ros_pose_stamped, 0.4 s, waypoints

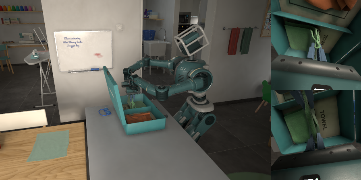R 525 -120 890, -2 26 -97, 99 14 2, 9. L 510 -22 888, 5 -25 -97, 99 14 2, 10. Base. Camera 712 1445 1550, -14 -92 -36, -99 16 0
right_pose: {position: {x: 0.5246, y: -0.1195, z: 0.8903}, orientation: {x: -0.649, y: -0.749, z: -0.095, w: 0.092}}
right_gripper: {position: 0.0094}
left_pose: {position: {x: 0.5097, y: -0.0217, z: 0.8876}, orientation: {x: 0.653, y: 0.747, z: -0.075, w: 0.101}}
left_gripper: {position: 0.0097}
base: {forward: 0.0000, left: 0.0000, turn_left: 0.000}

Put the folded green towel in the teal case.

right_pose: {position: {x: 0.5536, y: -0.1157, z: 0.8644}, orientation: {x: -0.651, y: -0.748, z: -0.100, w: 0.087}}
right_gripper: {position: 0.0071}
left_pose: {position: {x: 0.5370, y: -0.0176, z: 0.8621}, orientation: {x: 0.652, y: 0.747, z: -0.073, w: 0.105}}
left_gripper: {position: 0.0076}
base: {forward: 0.0000, left: 0.0001, turn_left: 0.000}
